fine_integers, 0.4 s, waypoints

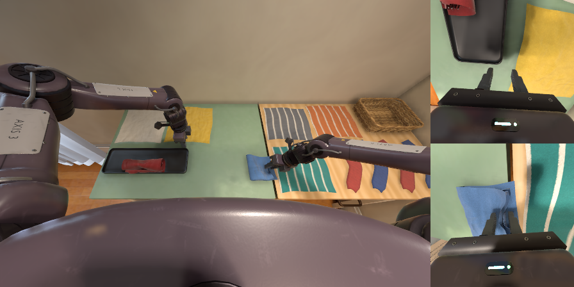R 383 -281 806, 8 32 -94, -1 -95 -32, 26. L 497 157 873, 0 0 -100, 100 0 0, 40. Base. Head 0 60. Camera 123 -2 1509, 49 0 -87, 0 -100 0
38275,-28109,80607,-28090,267,-1116,2635,49701,15660,87289,22222,22177,53,4042,0,0,0,7,10508

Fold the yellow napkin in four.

38533,-28271,85346,-30490,277,10,2635,49742,15744,87273,22214,22170,43,4042,-2,0,2,7,10487
